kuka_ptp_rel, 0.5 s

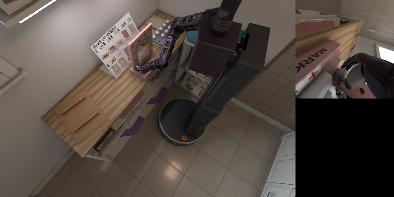R joints 51 29 -110 104 -29 -62 28, 462 -12 874, 83 -28 -48, 27 96 -10, 27, tips 14 19 104, 20 59 106, 6 58 105, -8 35 47, -18 35 43. Torso joints 779. Base. Camera 83 590 1817, 21 -38 -90, -91 -42 -4

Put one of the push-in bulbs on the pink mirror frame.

PTP_REL {A1 0.14, A2 -0.23, A3 0.13, A4 -0.22, A5 0.31, A6 0.11, A7 -0.13}
GRIP(11.9)
SET_thumb({thumb_x -1.1, thumb_y 0.8, thumb_z 0.1})
SET_ring({ring_x -0.9, ring_y 0.9, ring_z 0.2})
